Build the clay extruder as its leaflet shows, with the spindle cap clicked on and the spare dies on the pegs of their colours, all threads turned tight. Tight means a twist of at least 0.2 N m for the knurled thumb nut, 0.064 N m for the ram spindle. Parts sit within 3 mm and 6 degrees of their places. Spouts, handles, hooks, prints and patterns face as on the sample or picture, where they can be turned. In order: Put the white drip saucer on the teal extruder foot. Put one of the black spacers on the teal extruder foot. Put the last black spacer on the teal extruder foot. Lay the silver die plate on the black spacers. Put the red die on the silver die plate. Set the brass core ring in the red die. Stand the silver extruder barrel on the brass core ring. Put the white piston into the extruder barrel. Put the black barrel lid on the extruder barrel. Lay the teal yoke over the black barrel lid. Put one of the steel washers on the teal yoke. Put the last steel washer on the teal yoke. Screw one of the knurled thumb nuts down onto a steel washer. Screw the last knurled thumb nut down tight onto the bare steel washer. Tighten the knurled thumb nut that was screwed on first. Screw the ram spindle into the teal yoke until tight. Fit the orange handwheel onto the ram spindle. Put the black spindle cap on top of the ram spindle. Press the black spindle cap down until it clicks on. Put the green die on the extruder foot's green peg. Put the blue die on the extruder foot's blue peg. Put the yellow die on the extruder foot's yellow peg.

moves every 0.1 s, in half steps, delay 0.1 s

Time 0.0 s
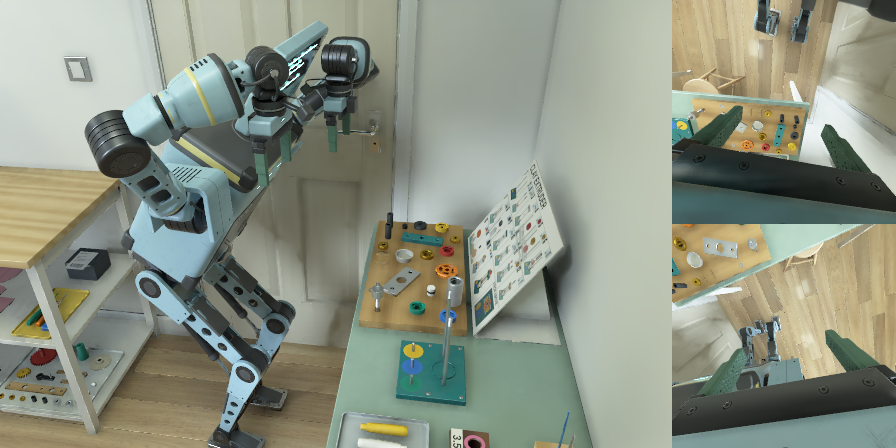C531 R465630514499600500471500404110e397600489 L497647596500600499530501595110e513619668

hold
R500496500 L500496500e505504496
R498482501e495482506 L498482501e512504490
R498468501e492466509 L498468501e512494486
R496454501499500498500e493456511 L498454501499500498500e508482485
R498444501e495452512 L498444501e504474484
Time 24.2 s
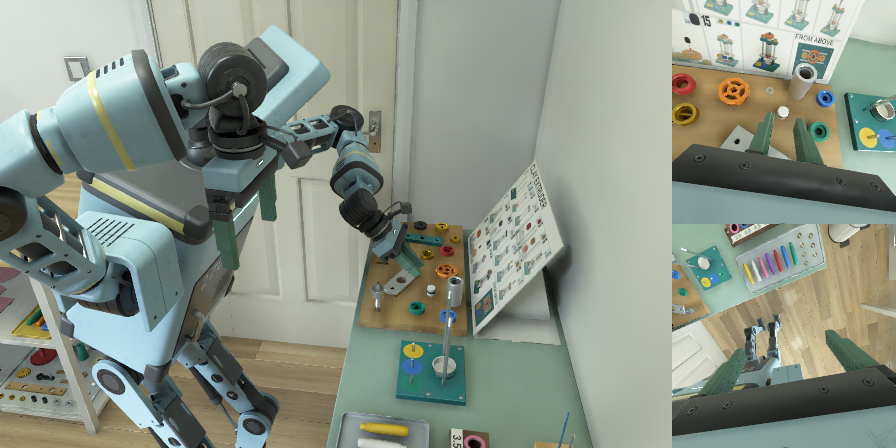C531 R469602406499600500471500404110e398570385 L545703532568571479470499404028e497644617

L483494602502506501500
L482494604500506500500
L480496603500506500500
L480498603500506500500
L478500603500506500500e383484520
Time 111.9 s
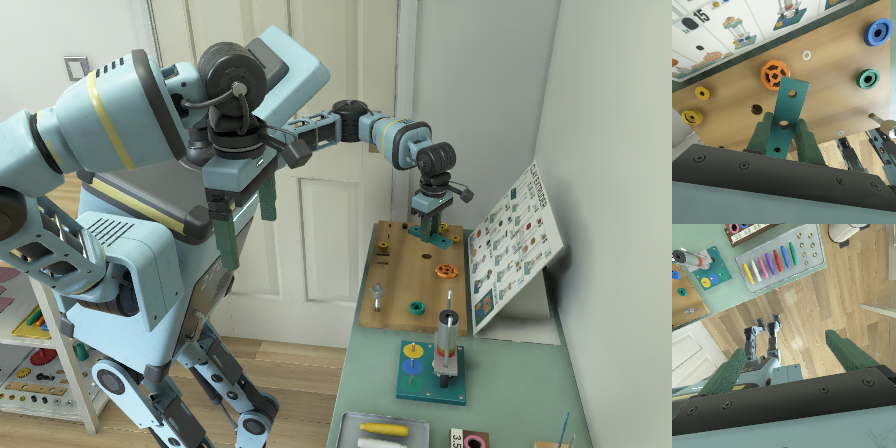C531 R469602406499600500471500404110e398570386 L554692548500600500429500430032e505637610

L497454401500532500500
L496456399500532500500
L498454397498534499500
L498456397498534499500
L496460397500532500500e535476413
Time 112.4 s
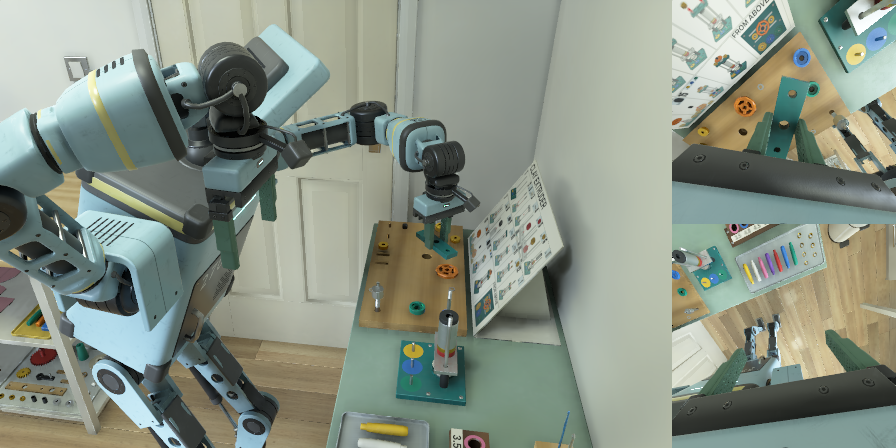C531 R469602406499600500471500404110e398569385 L553680521500600500411500455032e517632592

L496462397500532500500e529474411
L496464397500532500500e523474406
L497464395498532499500
L496470392500532500500
L496480392500532500500
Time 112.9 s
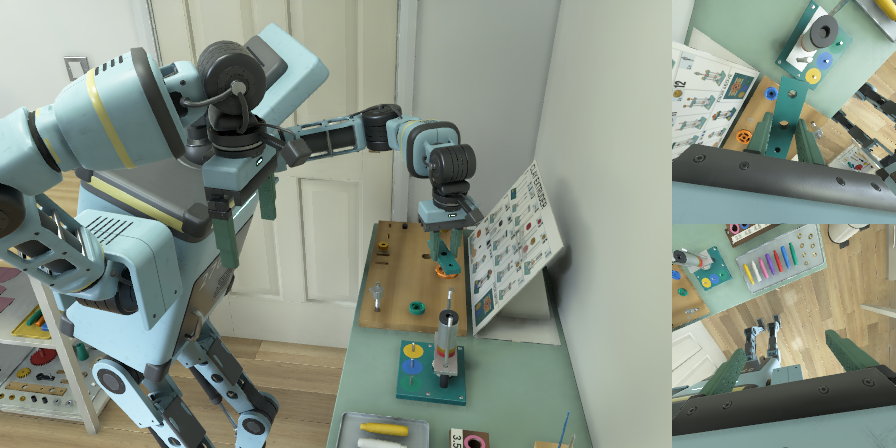C531 R469602406499600500471500404110e398569386 L552670493500600500401500483032e524626567

L496482392498532499500
L496500397498532499500
L497516408500530500500
L500528441501522498500
L501530473499514497500
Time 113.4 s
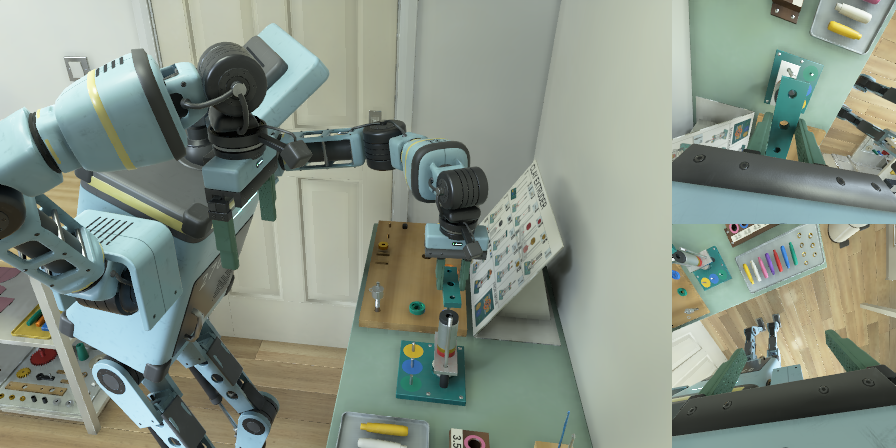C531 R469602406499600500471500404110e398569385 L550670466499600501401499512032e524625539

L502520494498506499500
hold
L499500502
hold
hold
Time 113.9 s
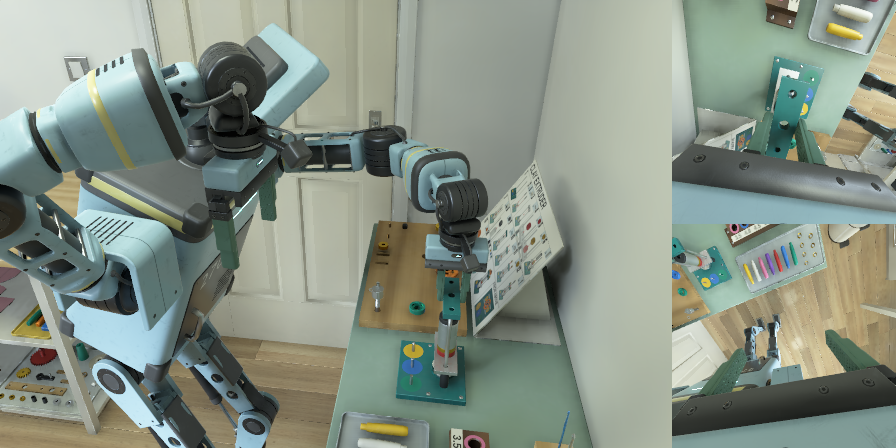C531 R469602406499600500471500404110e398569385 L551674464500600500401500516032e524627536

hold
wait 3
L500504500
L500508500
L500510500
L500510500
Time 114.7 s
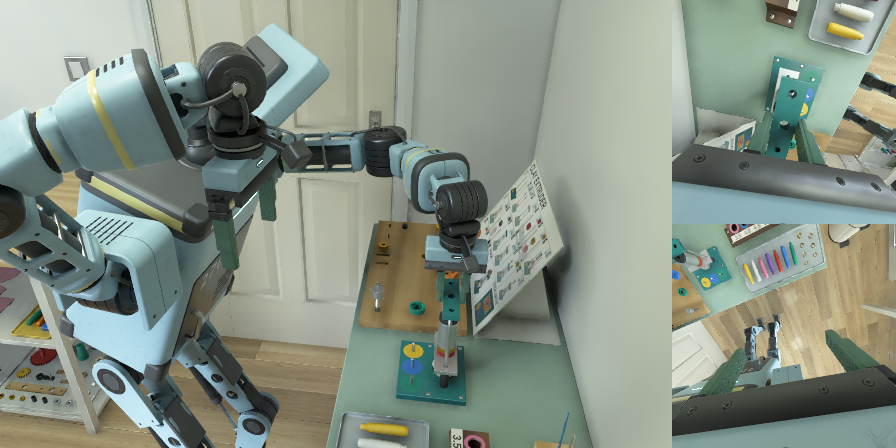C531 R469602406499600500471500404110e398569385 L551675464500600500401500516032e524627536

L500512500
L500512500
hold
hold
hold
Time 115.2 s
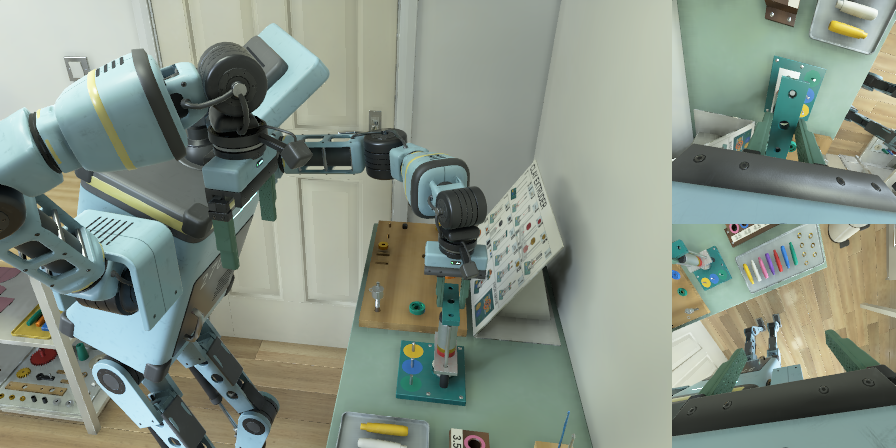C531 R469602406499600500471500404110e398569385 L551677464500600500401500516032e524629537

L500516500
L500532500
L500534500
L500522500
L500510500
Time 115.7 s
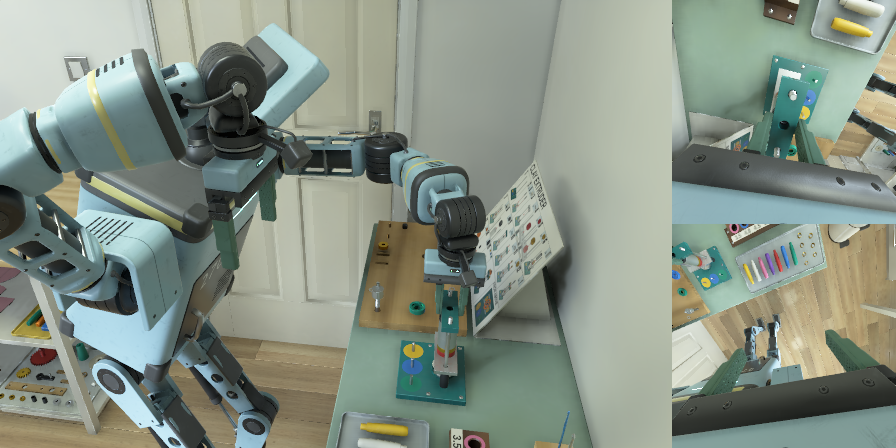C531 R469602406499600500471500404110e398569385 L551683464500600500401500516032e524632537

hold
hold
hold
L500504500502500501510
L500504500502500501508
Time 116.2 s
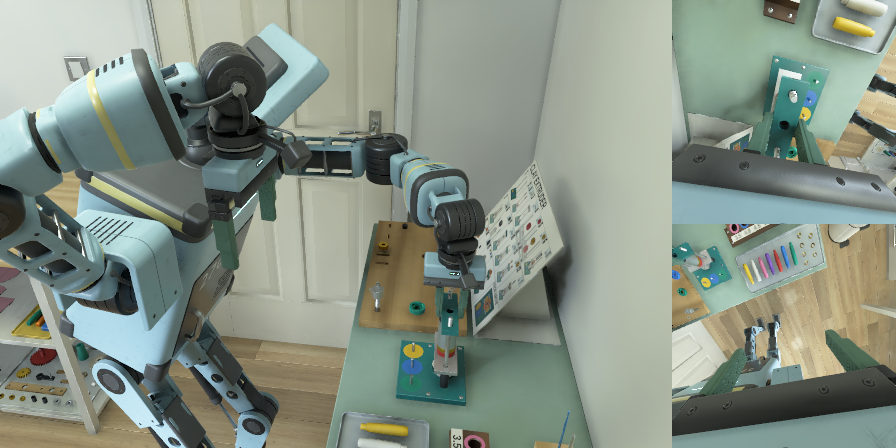C531 R469602406499600500471500404110e398569385 L551684464500600500401500516034e524632537

L500500500500500500500
hold
hold
L500500500
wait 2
L500478500
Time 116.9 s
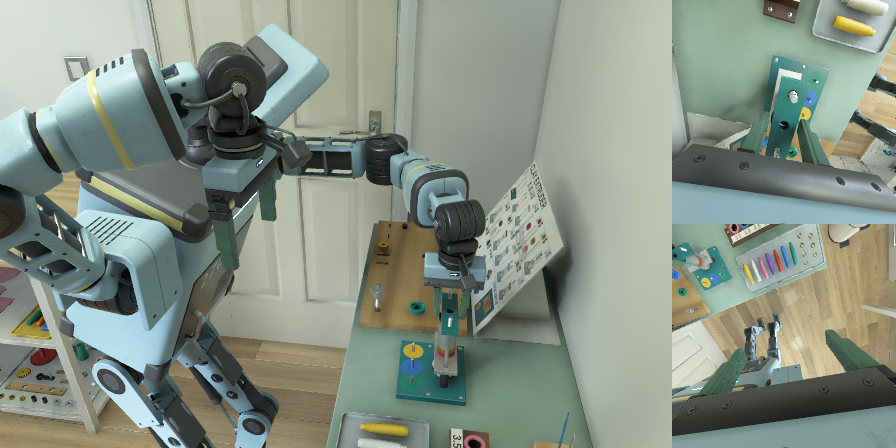C531 R469602406499600500471500404110e398569385 L551684464500600501401500516040e524632537

L501456504
L506448525500498500500
L512460551500496500500
L518492574500496500500
L522524593500496500500
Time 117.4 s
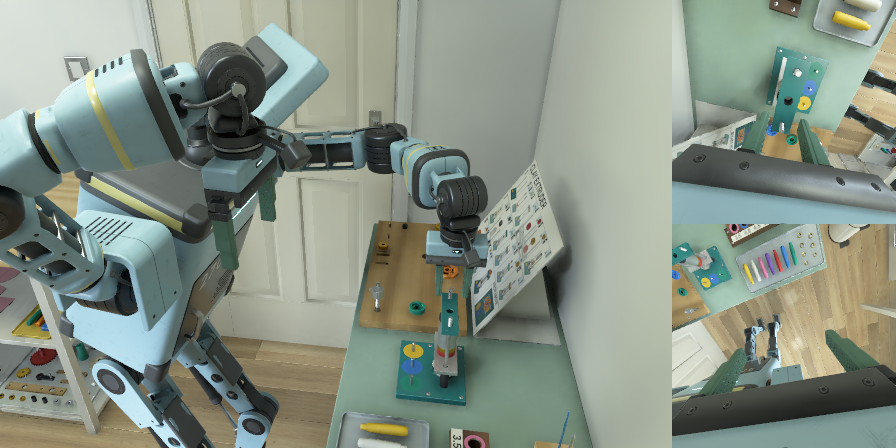C531 R469602406499600500471500404110e398569385 L552674472500600500401500514040e525628541

L523548597499496502500
L522554595500494500488
L521562590
L522562588500496500500e492524576
L522566588499494502500
